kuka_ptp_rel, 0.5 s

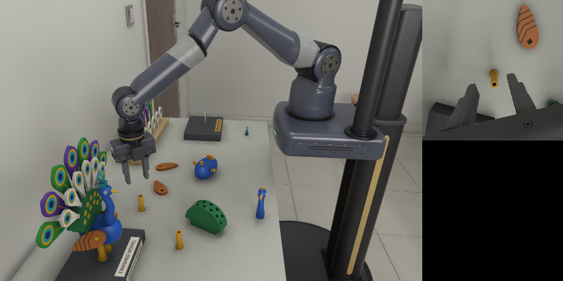R joints -30 68 55 0 57 85, 574 293 863, 0 -1 -100, -82 -58 1, 42. Torso joints 576. Base. Camera 297 1065 1392, 8 -88 -46, -100 -9 0

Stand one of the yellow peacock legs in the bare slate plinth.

PTP_REL {A1 -0.75, A2 1.95, A3 -0.79, A4 0.42, A5 -1.38, A6 0.51}
GRIP(31.8)
